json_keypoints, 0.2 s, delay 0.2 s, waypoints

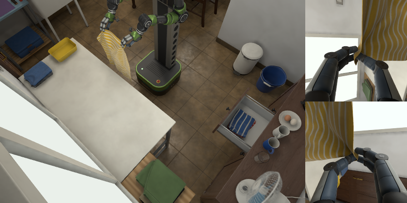R 507 -100 636, 93 25 -26, 25 7 97, 0, tips 0 -4 142, 12 5 144, -12 6 145. L 507 122 636, 93 -25 -26, -25 7 -96, 0, tips 0 2 141, 12 -4 144, -12 -6 145. Base. Camera 1070 992 1827, -29 -31 -91, -68 73 -3
{"right": {"points": [395.0, -130.7, 667.8, 504.2, -101.0, 626.7, 509.3, -99.6, 646.0], "thumb": [0.0, -3.8, 141.6], "index": [11.5, 5.2, 144.1], "middle": [-11.5, 5.8, 144.7]}, "left": {"points": [395.1, 152.2, 667.6, 504.4, 122.9, 626.4, 509.5, 121.6, 645.7], "thumb": [0.0, 2.4, 140.7], "index": [11.5, -4.5, 144.0], "middle": [-11.5, -6.0, 144.7]}, "base": [0.0, 0.0, 0.000]}

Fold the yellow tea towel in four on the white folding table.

{"right": {"points": [411.1, -124.2, 602.7, 503.9, -99.5, 530.1, 514.3, -96.8, 547.0], "thumb": [0.0, 12.7, 132.4], "index": [11.5, -8.8, 137.1], "middle": [-11.5, -8.8, 137.4]}, "left": {"points": [411.8, 149.9, 602.7, 504.4, 125.3, 529.7, 514.8, 122.5, 546.6], "thumb": [0.0, -12.6, 132.0], "index": [11.5, 8.2, 137.2], "middle": [-11.5, 9.0, 137.2]}, "base": [-0.6, 0.0, 0.000]}
